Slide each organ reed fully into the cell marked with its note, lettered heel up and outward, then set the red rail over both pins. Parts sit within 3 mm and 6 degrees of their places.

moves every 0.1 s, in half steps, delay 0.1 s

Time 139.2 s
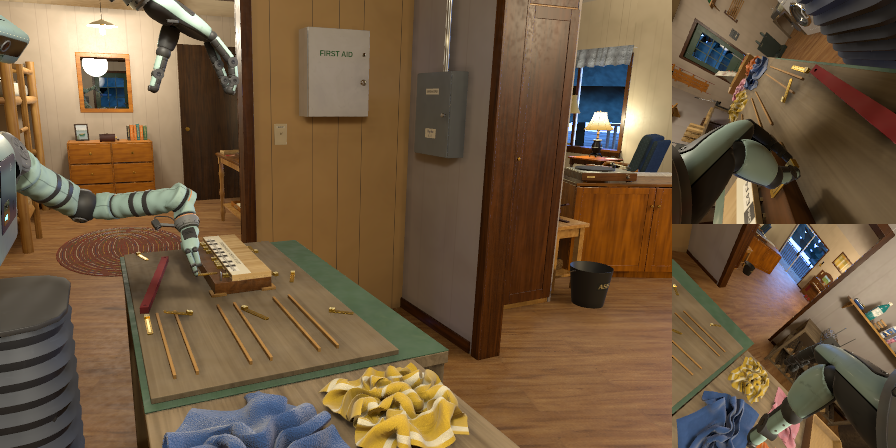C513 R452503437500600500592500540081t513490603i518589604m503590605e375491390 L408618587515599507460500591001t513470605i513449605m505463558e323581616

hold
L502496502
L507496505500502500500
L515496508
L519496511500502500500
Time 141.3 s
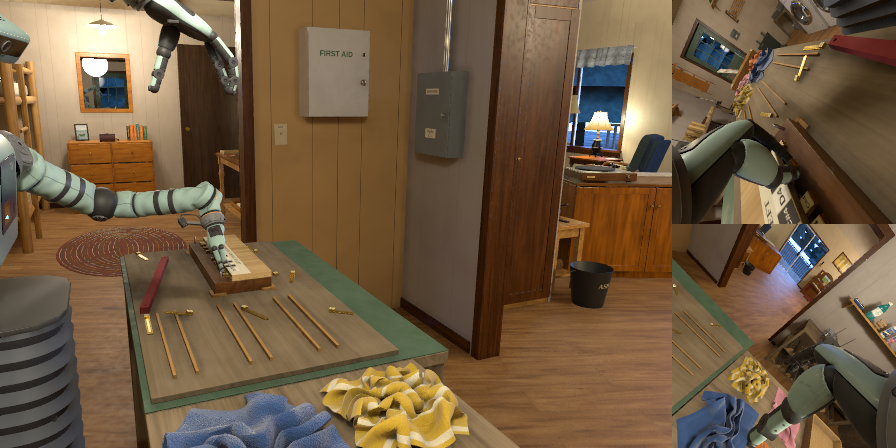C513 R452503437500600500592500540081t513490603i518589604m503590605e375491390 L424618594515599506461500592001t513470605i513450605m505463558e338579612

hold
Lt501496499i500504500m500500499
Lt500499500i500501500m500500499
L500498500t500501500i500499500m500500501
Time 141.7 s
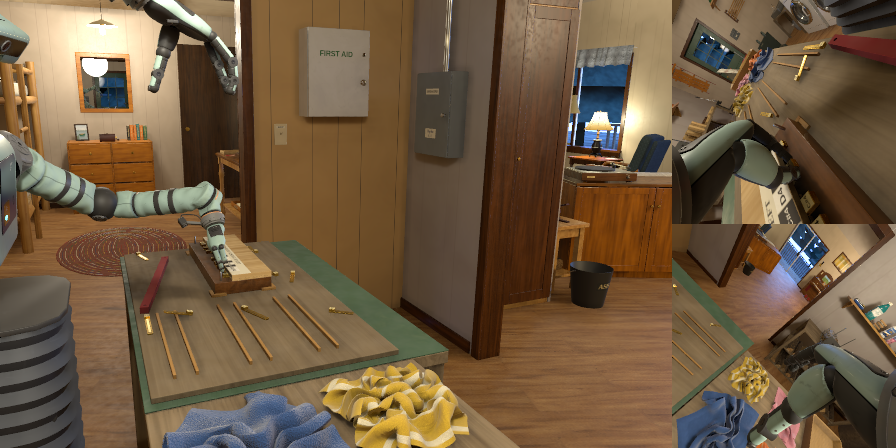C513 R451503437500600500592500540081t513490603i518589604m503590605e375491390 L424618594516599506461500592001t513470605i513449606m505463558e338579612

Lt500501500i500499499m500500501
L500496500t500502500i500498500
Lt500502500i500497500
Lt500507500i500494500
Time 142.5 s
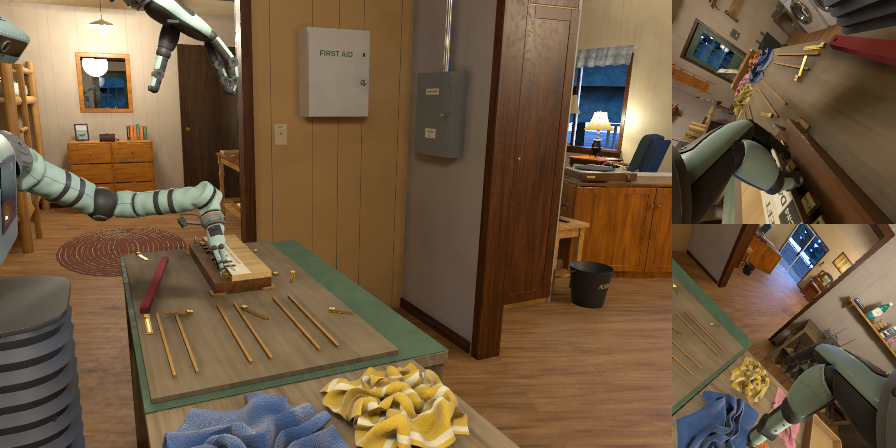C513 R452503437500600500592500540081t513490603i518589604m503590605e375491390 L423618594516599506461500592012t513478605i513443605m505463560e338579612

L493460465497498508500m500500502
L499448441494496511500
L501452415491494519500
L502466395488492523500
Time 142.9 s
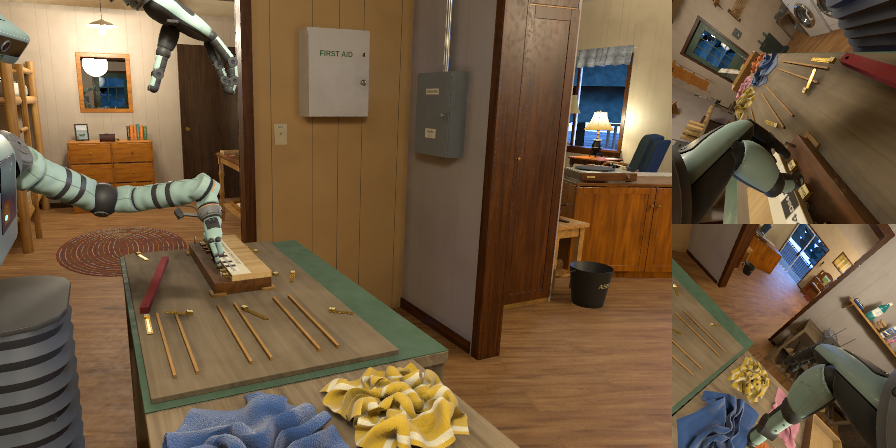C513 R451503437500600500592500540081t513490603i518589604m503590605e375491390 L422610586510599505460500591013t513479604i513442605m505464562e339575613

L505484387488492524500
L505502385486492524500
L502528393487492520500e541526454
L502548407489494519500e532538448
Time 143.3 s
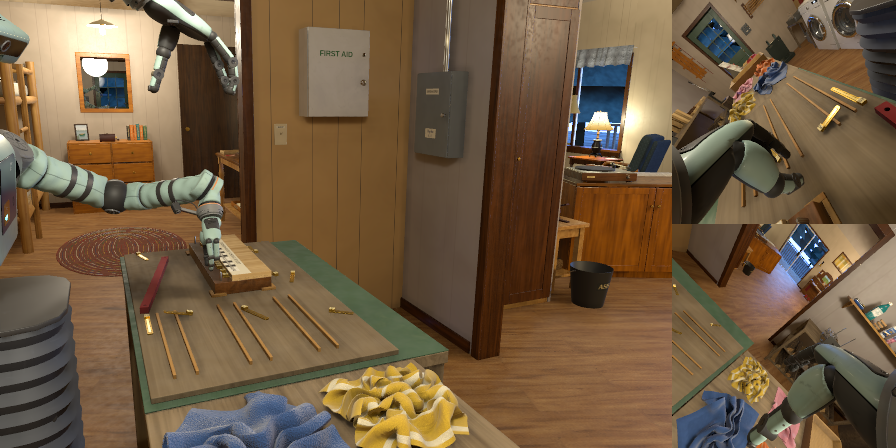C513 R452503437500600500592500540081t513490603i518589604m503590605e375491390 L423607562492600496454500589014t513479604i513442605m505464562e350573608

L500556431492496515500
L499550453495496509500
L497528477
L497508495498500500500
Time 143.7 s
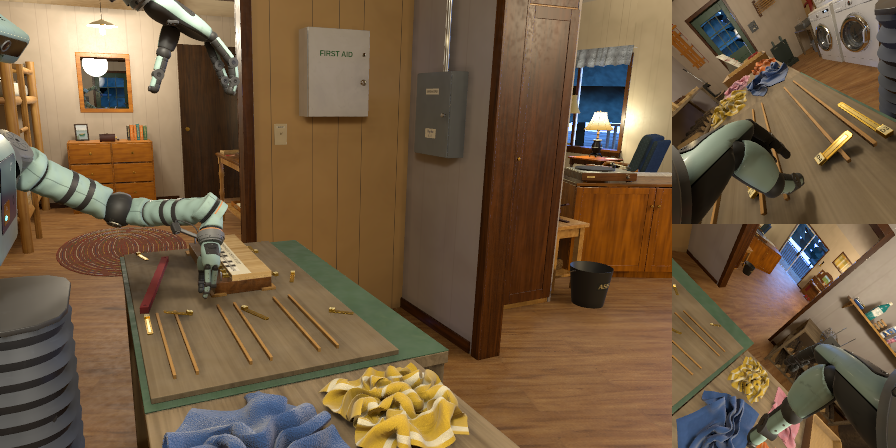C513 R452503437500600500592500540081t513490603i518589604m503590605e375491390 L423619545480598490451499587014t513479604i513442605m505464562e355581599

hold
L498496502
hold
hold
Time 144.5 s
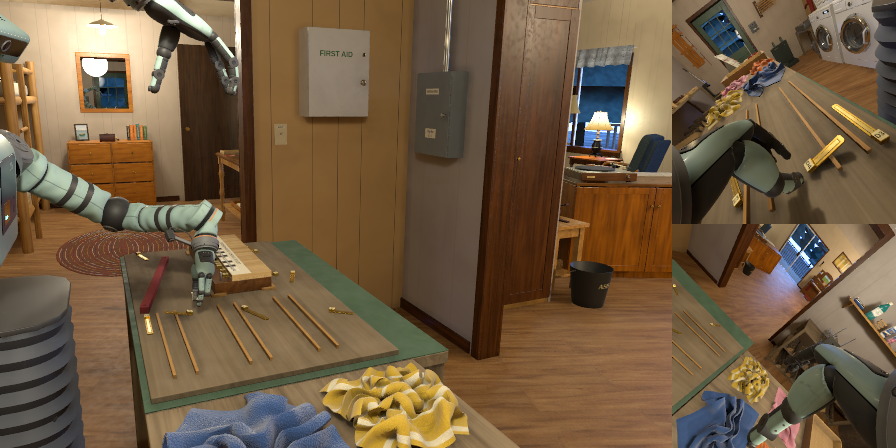C513 R452503437499600500592500540081t513490603i518589604m503590605e375491390 L420622543481598489451500587011t513478604i513445605m505464561e353583599

L483520493t499500500i499499500m500500501
L492516499t500499500i500502499
L498508500t500498500i500503499m500500498
hold
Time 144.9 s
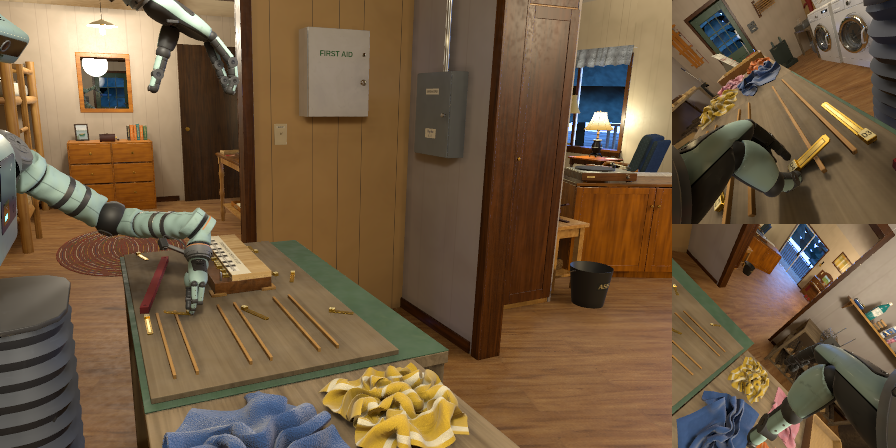C513 R452503437500600500592500540081t513490603i518589604m503590605e375491390 L417626541480597489451500587009t513476604i513446605m505464562e350586598

Li500502500m500500497
Lt500502501i500497501m500500502
Lt500500501i500498501
L498498502t500497501i500502501
L498502502t500495500i500503500
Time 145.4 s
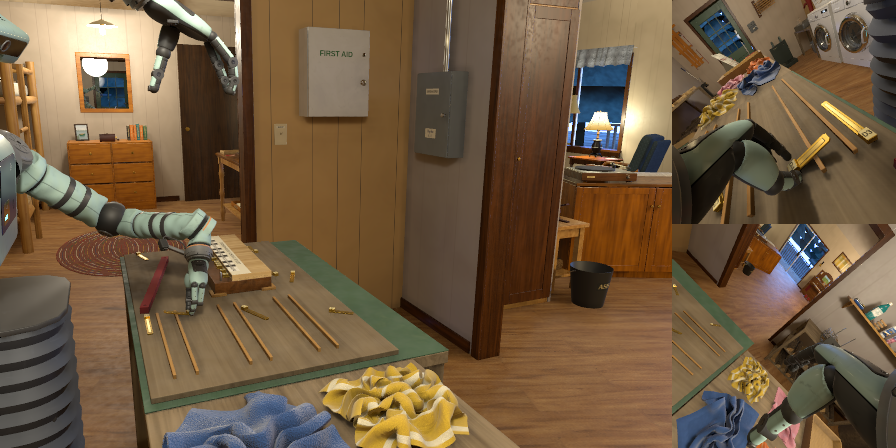C513 R452503437500600500592500540081t513490603i518589604m503590605e375491390 L417626541480597489451500587008t513476604i513446605m505464562e350586598

Lt500494500i500504500
Lt500494500i500505500
Lt500499500i500502500
Lt500497499i500503499m500500499
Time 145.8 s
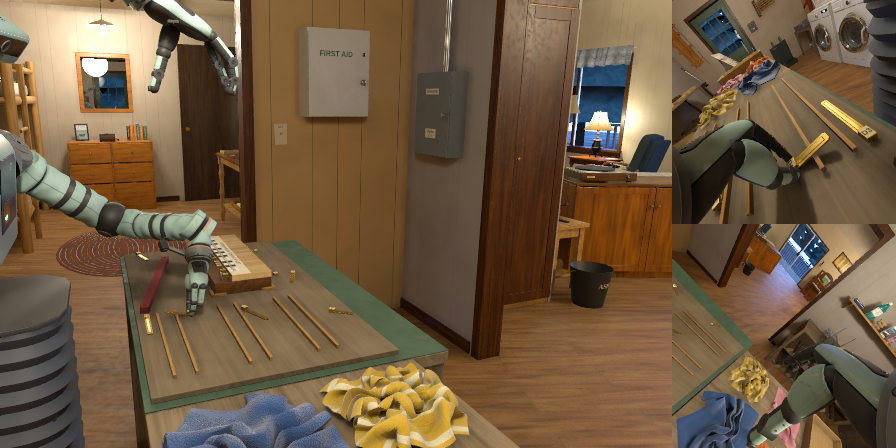C513 R452503437500600500592500540081t513490603i518589604m503590605e375491390 L417627541480597489451500587002t513471605i513449606m505464562e350586598

Lt500496498m500500498
L498494502t501493498i501505498m500500497
L497480504500496500500
L495462505500490498500t500494499i501506499m500500497
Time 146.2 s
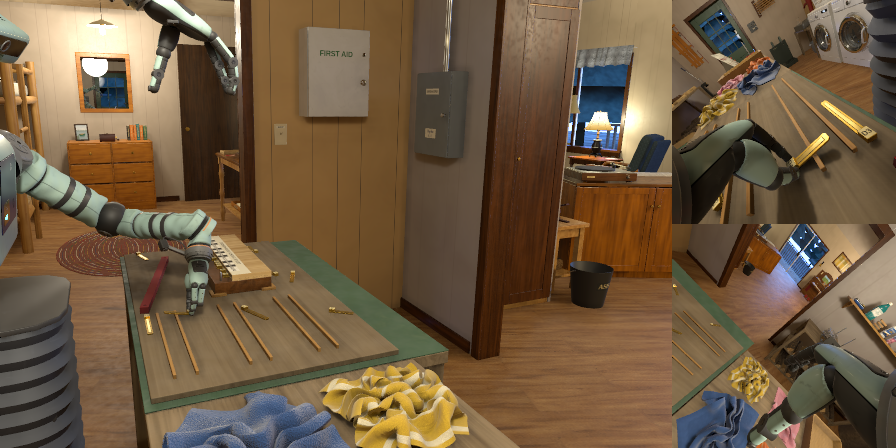C513 R452503437500600500592500540081t513490603i518589604m503590605e375491390 L417626541480597489450500587001t513470604i513450605m505463560e350586598

L494438513500478498500
L492420523503464496500m500500498
L489422531503452496500
L488436537503442496500e462478539
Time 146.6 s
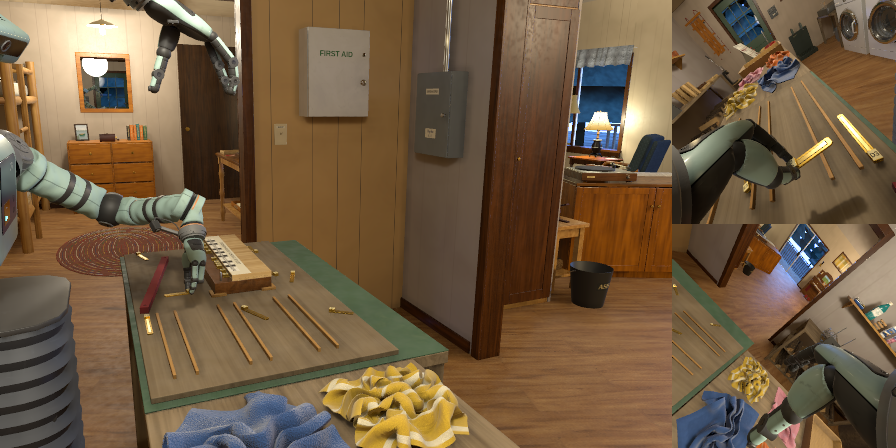C513 R452503437500600500592500540081t513490603i518589604m503590605e375491390 L416612545485598487433500574001t513470605i513450606m505463558e347581605

L488462539505436497500e459490530
L488482539505434497500e462496523
L488492537505434497500e469502516
L490494537506434499500e479504507
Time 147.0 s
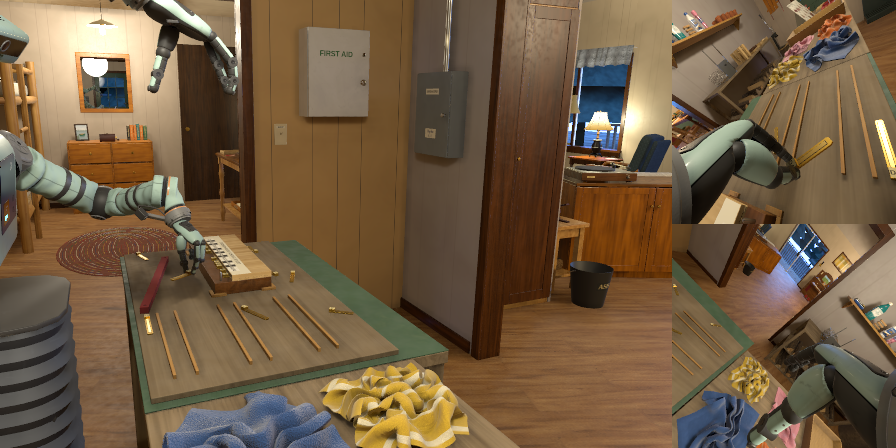C513 R451503437500600500592500540081t513490603i518589604m503590605e375491390 L414606553495599485406500535001t512470605i513450606m505463557e339578612

L490494539506434499500
L488494537506434499500
L488496537508434501500
L490496537508434503500
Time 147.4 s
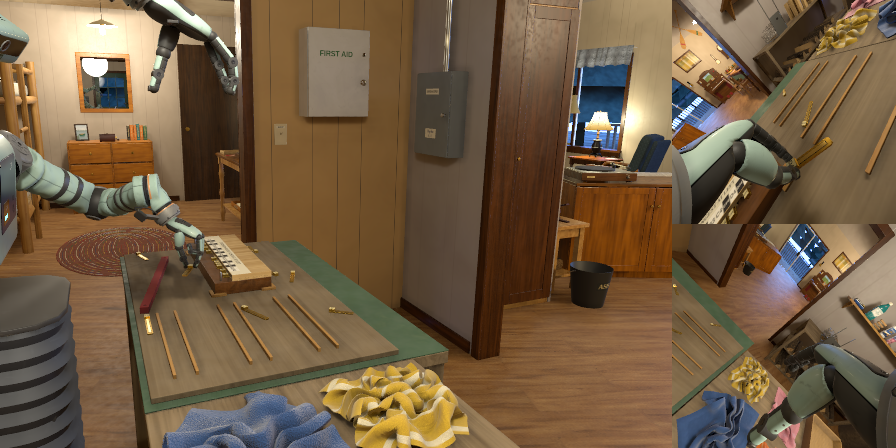C513 R451503437500600500592500540081t513490603i518589604m503590605e375490390 L412605562502599489401501485001t512470605i513450606m505463557e335579613

L490498537507434505500
L491500535507434505500
L491500535505434505500
L490500537505434505500
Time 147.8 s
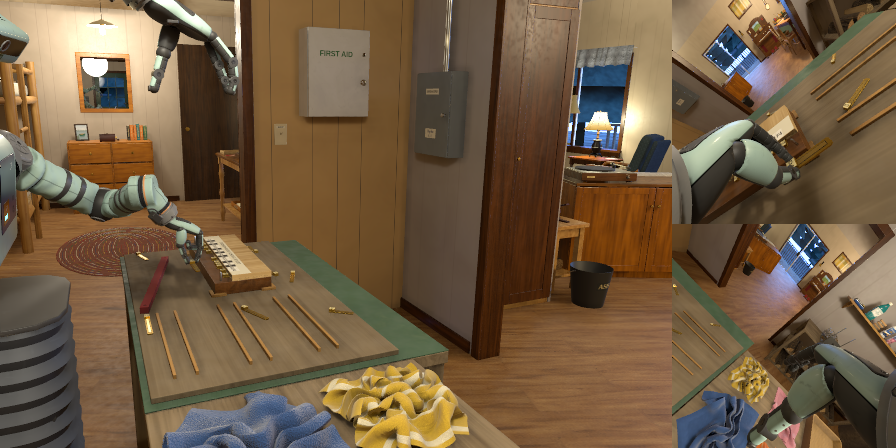C513 R452503437500600500592500540081t513490603i518589604m503590605e375490390 L411605570504600495420500439001t512470605i513450606m505463557e339579611

L490502537505434507500e541468498
L492502523505440509500e565388522
L498502502503462507500e587300524
L495500509501474504500e579252502
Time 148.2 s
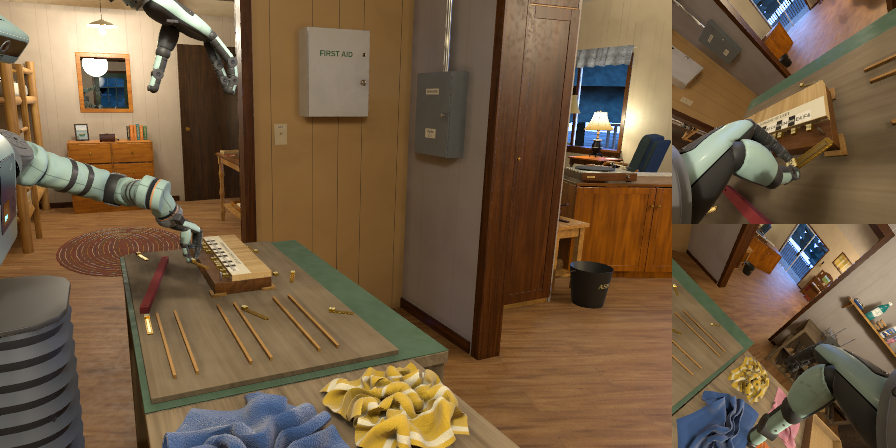C513 R451503437500600500592500540081t513490603i518589604m503590605e375490390 L410606575501600500456500410001t512470605i513450606m505463557e354556613

L491504509497480506500e574258451
Re500500500 L491496519497480504500e563280404
L495486530502478502500e547332392
L498484526502480502500e531394404
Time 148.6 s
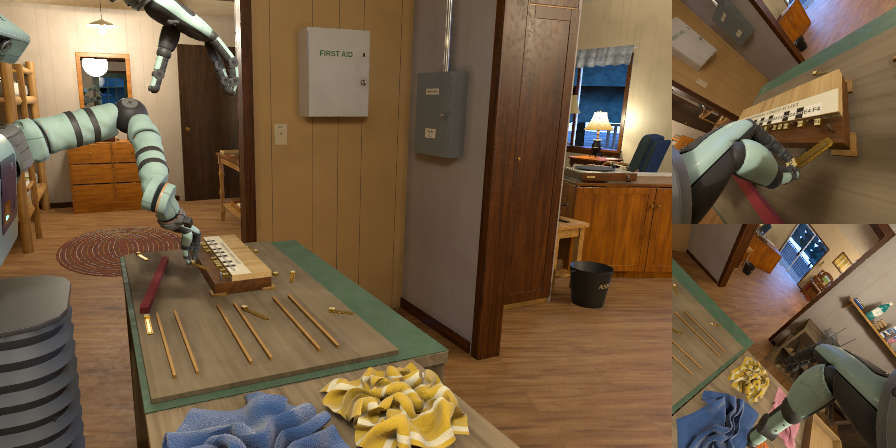C513 R452503437500600500592500540081t513490603i518589604m503590605e375490390 L408607579499600500469500405001t512470605i513450606m505463557e366519603

L499492518500482502500e520444432
L498496514500482502500e515474456
L495500521499468504500t502494498e519488458
L491506531501448506500e522498459
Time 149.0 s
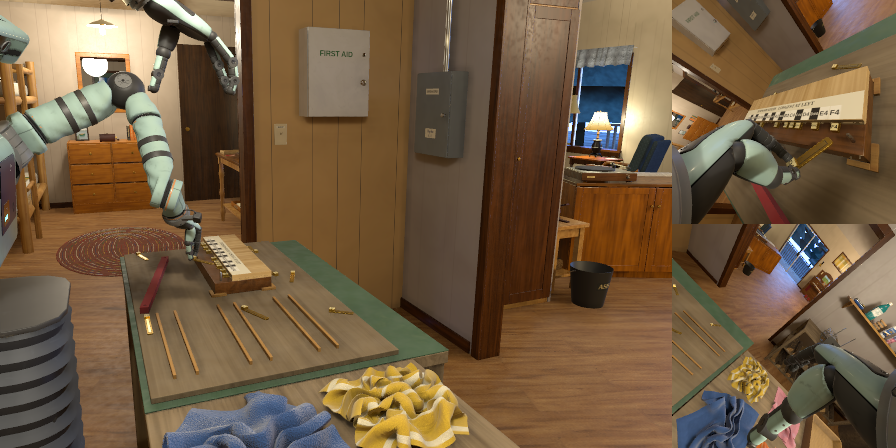C513 R452503437500600500592500540081t513490603i518589604m503590605e375490390 L408606583498600500484500401001t512470605i513450606m505463557e370503588

L491516535501438506500e525516467
L491528535499438506500e525532482
L492536529499450506500e524540489
L493540521499466504500e522538487
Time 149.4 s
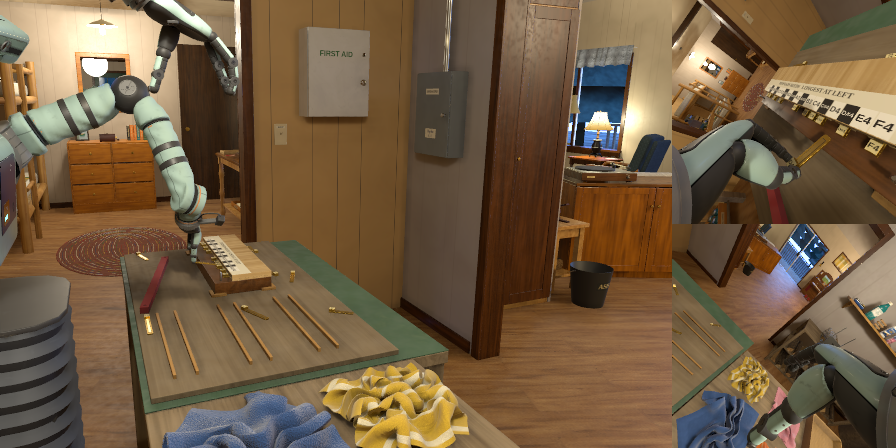C513 R452503436500600500592500540081t513490603i518589604m503590605e375491390 L407611590493600498529500404001t514470605i513450606m505463557e375505581

L492534511500482502500e518532489
L491522503500492500500e511522494
L494512499t500495499e505510497
hold
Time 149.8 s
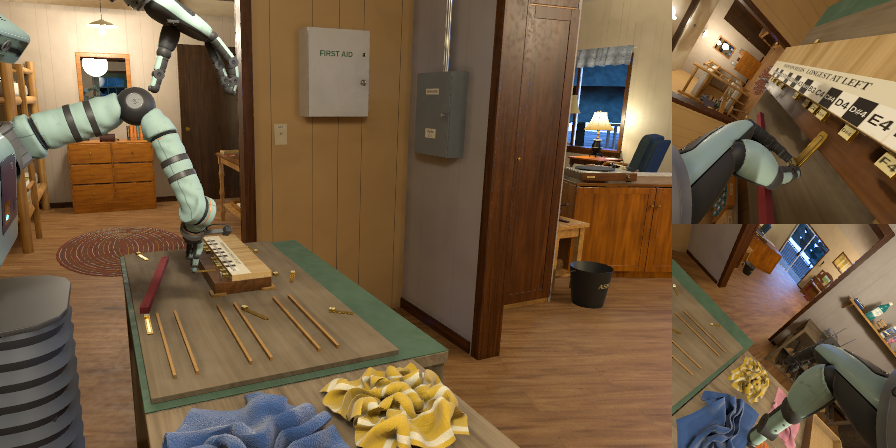C513 R452503437500600500592500540081t513490603i518589604m503590605e375490390 L405618592492600497541500409001t514470605i513450606m505463557e379512579

hold
hold
L501496504500502500500
L509496507
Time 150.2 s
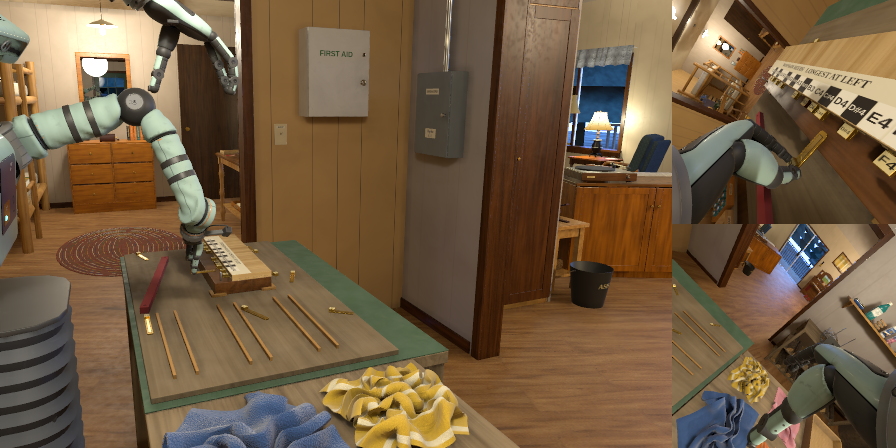C513 R452503437500600500592500540081t513490603i518589604m503590605e375490390 L406618592492600497540500409001t514471605i513450606m505463557e379512579

L515498510500502500500
L517498511
L519498511498502500500
L517498509e500516514
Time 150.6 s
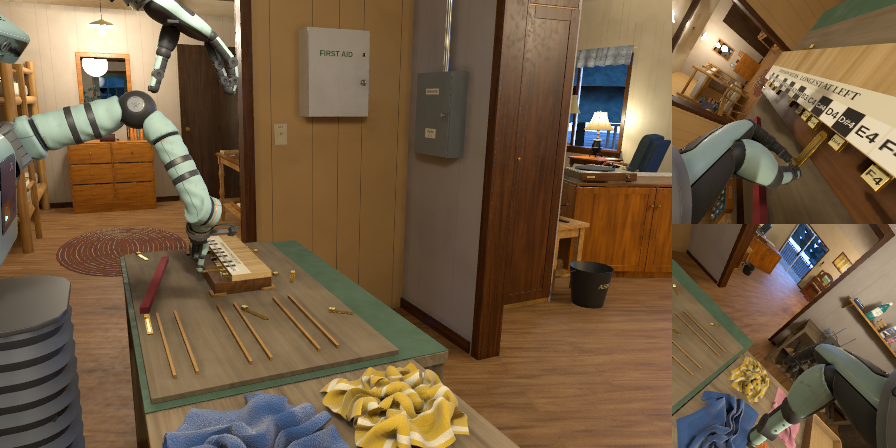C513 R452503437500600500592500540081t513490603i518589604m503590605e375490390 L409618594492600497539500408001t514471605i513450606m505463557e379514579

L509496505
hold
hold
hold
L513498508e500518510
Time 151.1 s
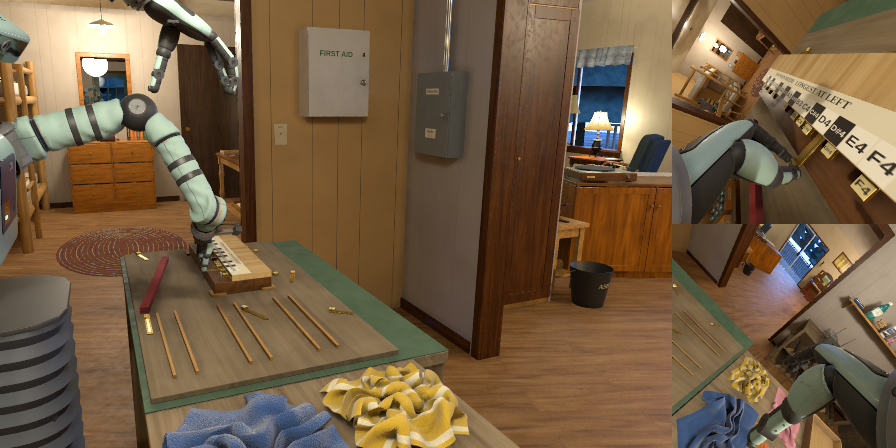C513 R452503437500600500592500540081t513490603i518589604m503590605e375490390 L412618595492600496539500408001t514471605i513450606m505463557e379516581

L528500514e501532518
L528500514t499494498e502532516
L521498511e500522510
L511496508e499510504
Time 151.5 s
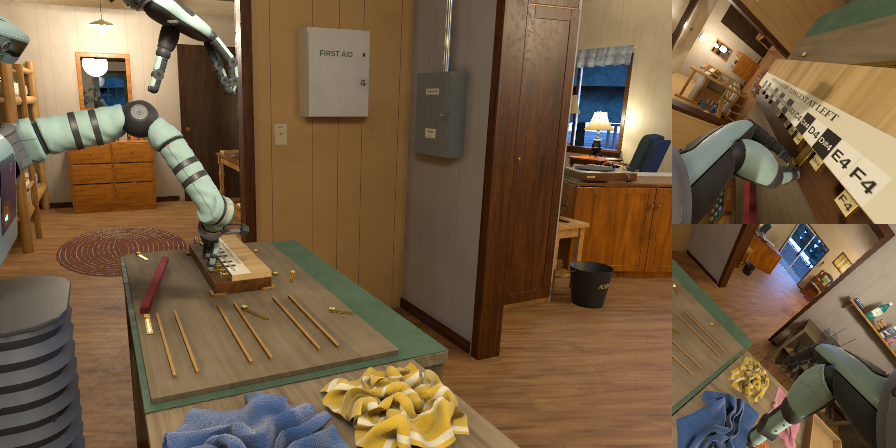C513 R452503437500600500592500540081t513490603i518589604m503590605e375491390 L416618597492600496539500408001t513471605i513450606m505463557e379520584

L502496502502500498500e502506498
hold
hold
L500498502t501496499i501504499
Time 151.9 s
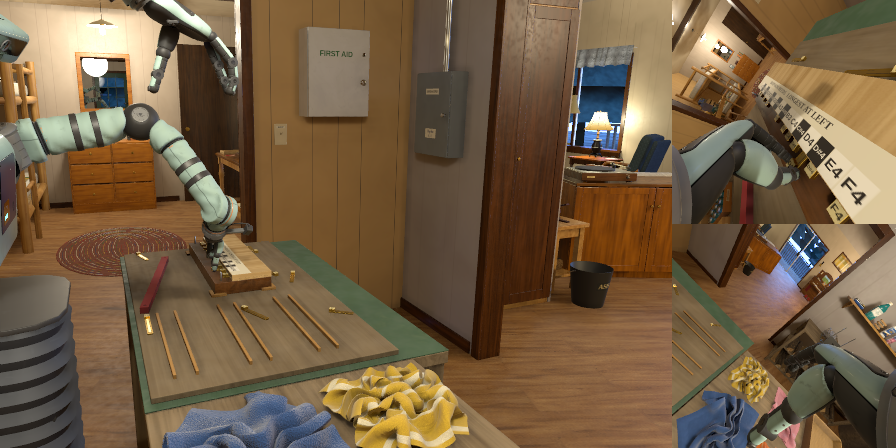C513 R451503436500600500592500540081t513490603i518589604m503590605e375490390 L418618597492600497539500408001t512471605i513450606m505463557e379521584

Lt500499500i500501500
L498498502t500501500i500499500
Lt500501500i500499500
Lt500502500i500498500
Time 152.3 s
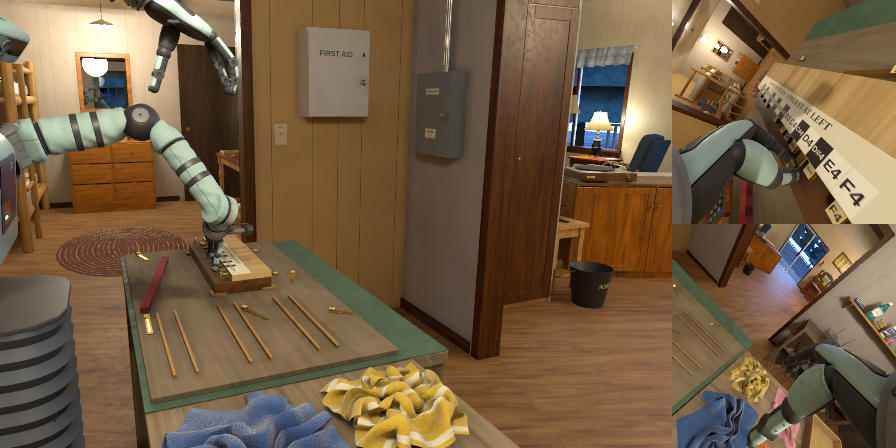C513 R452503437500600500592500540081t513490603i518589604m503590605e375490390 L418618598492600497539500408003t512472605i513449606m505463557e379522584

Lt500502500i500497500
L488496498t500505500i499495500m500500501
L481496495t500506499i499494499m500500502
L476496500m500499503
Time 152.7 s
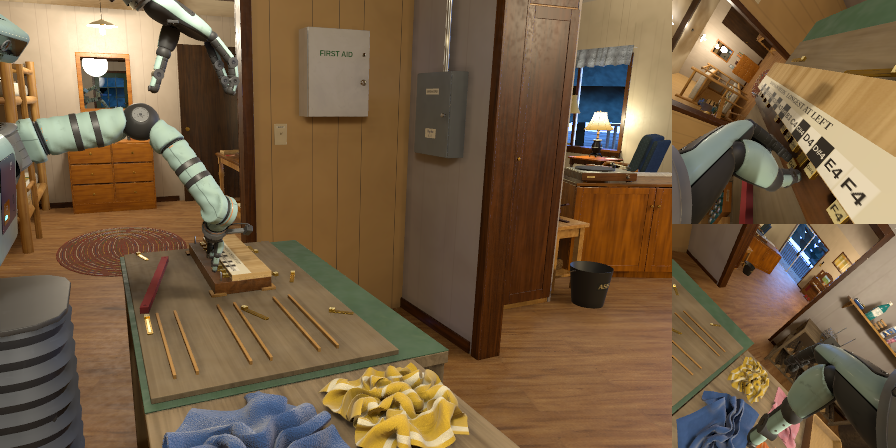C513 R452503437500600500592500540081t513490603i518589604m503590605e375490390 L418618597492600497539500408006t512474605i513446606m505463557e379521584

L474496508m500500502
L483496516i500499500m500500502
L497498522t501501500m500500502
L509498520
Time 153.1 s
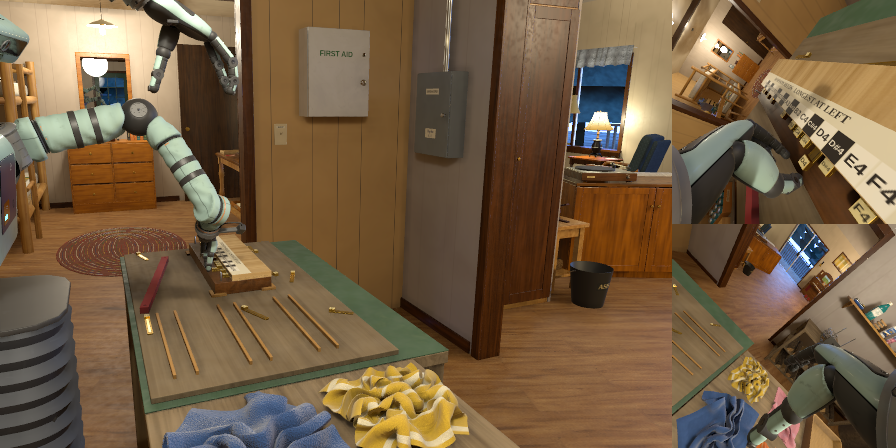C513 R452503437500600500592500540081t513490603i518589604m503590605e375490390 L414618599492600497539500408013t512479604i513442605m505463560e377519586

L518498515
L517498509m500500501
L511498506
hold
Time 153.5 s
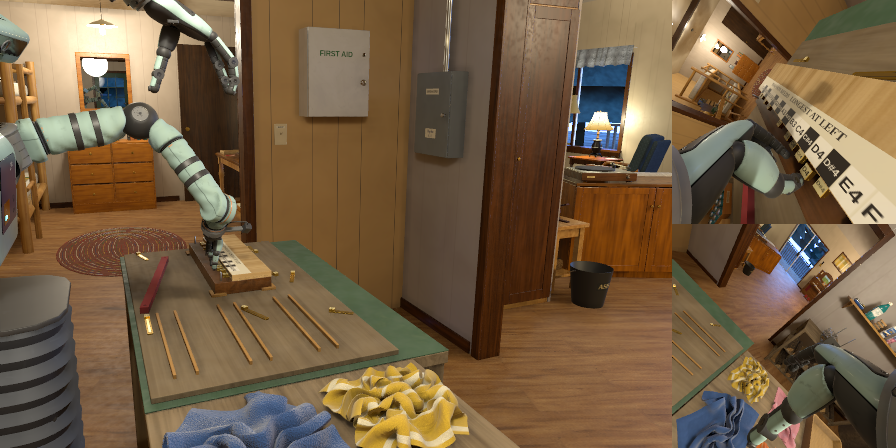C513 R452503437500600500592500540081t513490603i518589604m503590605e375490390 L417618602492600497539500408014t513479604i513442605m506463562e378521587

L498496502
L498486502500504500500
L500476502500508500500
L517462509500520498500
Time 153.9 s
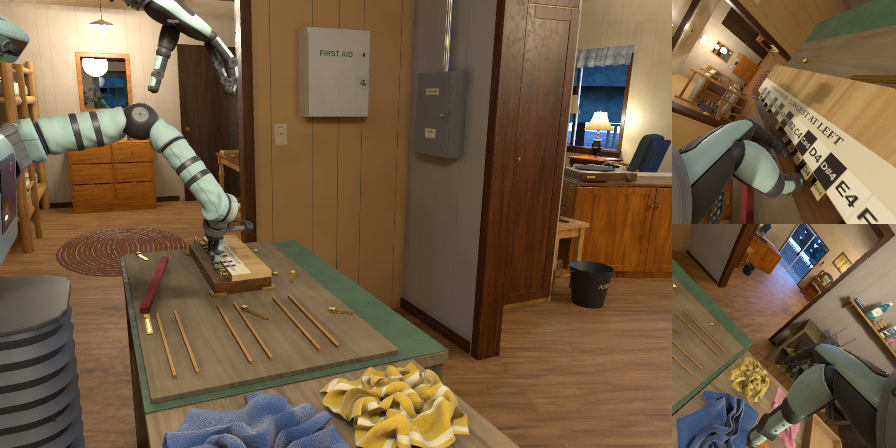C513 R452503437500600500592500540081t513490603i518589604m503590605e375490390 L418616602492600497537500407014t513479604i513442605m506463562e377520587

L538452516501536496500e482486524
L555454523501552496500e478500535
L568466531499562496500e476514541
L576478534499566494500e482528538
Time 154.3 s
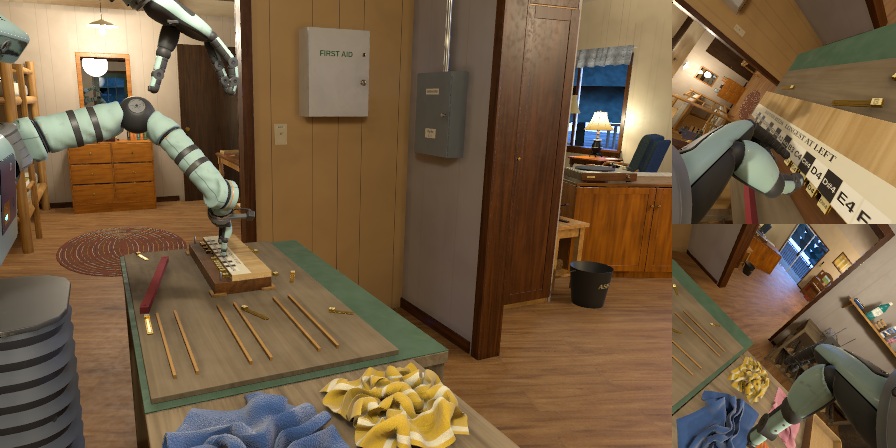C513 R452503436500600500592500540081t513490603i518589604m503590605e375491390 L426609605493600499513500401014t513479604i513442605m506463562e374518591

L576490534501568494500e488532528
L578498534499568494500
L578508532497568493500
L576524532497568493500
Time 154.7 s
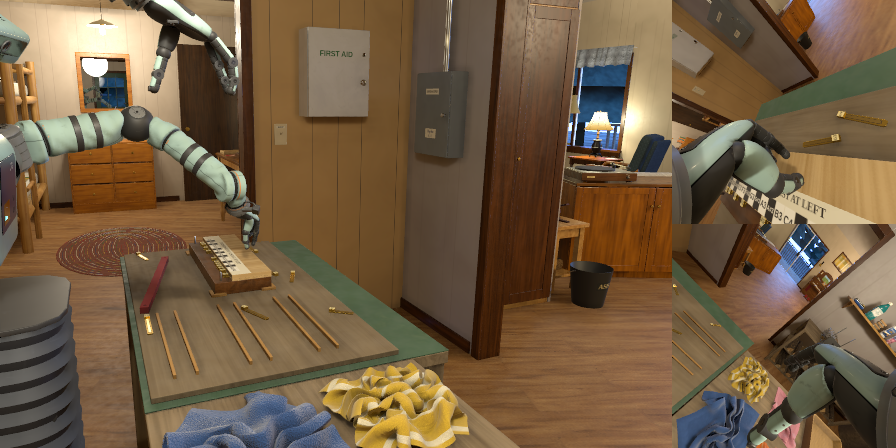C513 R452503437500600500592500540081t513490603i518589604m503590605e375491390 L445606613496600501458499409014t513479604i513442605m506463562e371527599

L572538531497564493500
L561544527499554494500
L545544521499542494500
L523528512499524496500
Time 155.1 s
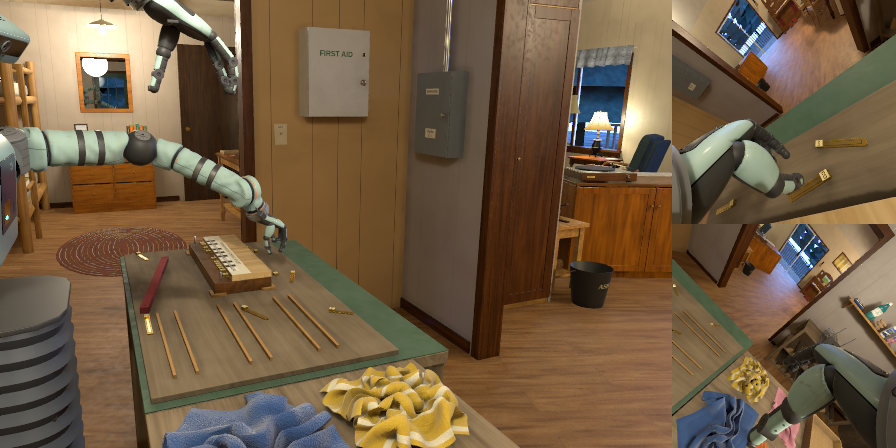C513 R452503437500600500592500540081t513490603i518589604m503590605e375491390 L459613619498600500426499433014t513479604i513442605m506463562e373541598

hold
hold
L496498499
hold
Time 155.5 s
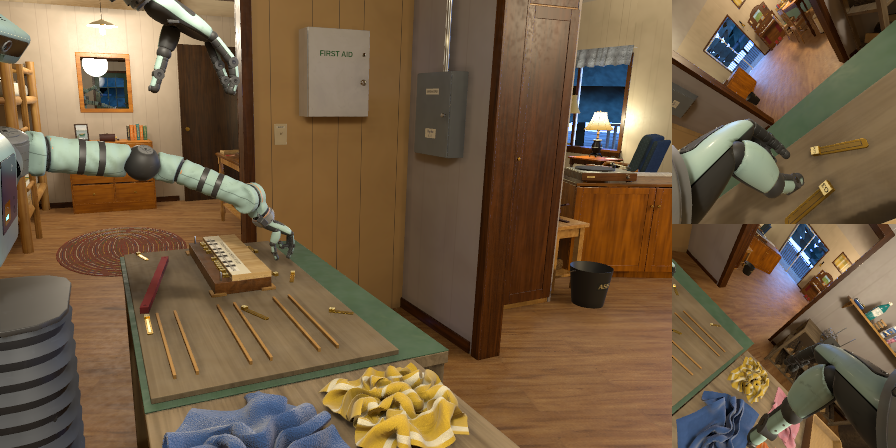C513 R452503437500600500592500540081t513490603i518589604m503590605e375491390 L462617621500600500419500441014t513479604i513442605m506463562e374548595

hold
L488510486500502500500t500498500i500502500
L480522473500504500500i500503500
L478528470500504498500t500496499i500504499m500500498
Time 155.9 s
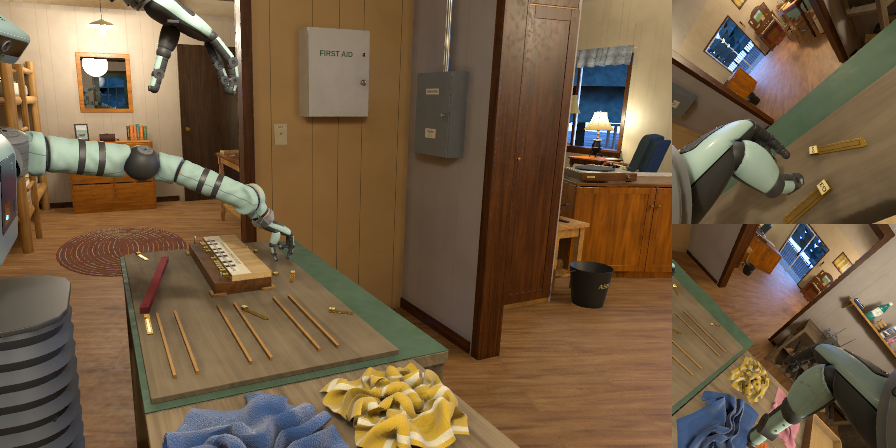C513 R452503437500600500592500540081t513490603i518589604m503590605e375491390 L462618619500600500419500442014t513479604i513442605m506463562e374548596

L480530475500504500500t500501500i500501500m499500500
L486526484t500497499i500504499m500500499e503506492
L493520493t500501501i500499501m500500501
L496508499t500498500i500502500
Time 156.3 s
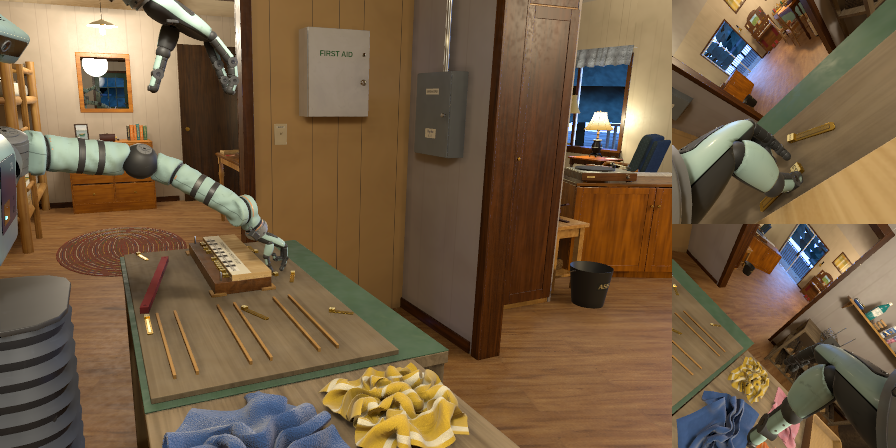C513 R451503437500600500592500540081t513490603i518589604m503590605e375491390 L458625614500600500417500444010t513477604i513445605m505463561e373547597

Lt500501501i500498501m500500501
Li500499500
hold
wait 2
L498500500t500495500i500505500
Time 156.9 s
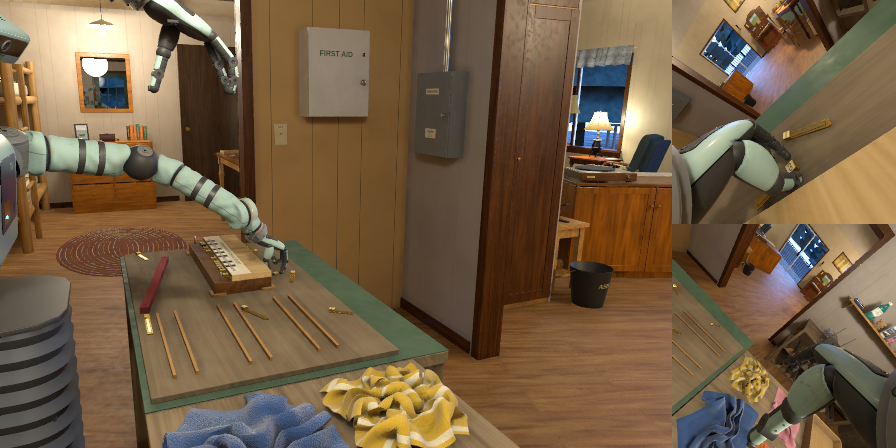C513 R452503437500600500592500540081t513490603i518589604m503590605e375491390 L458627614500600500417500444011t513477605i513444605m505463562e373548596

L498502500
Lt500495500i500505500
Lt500495500i501506500
Lt500495500i501507500
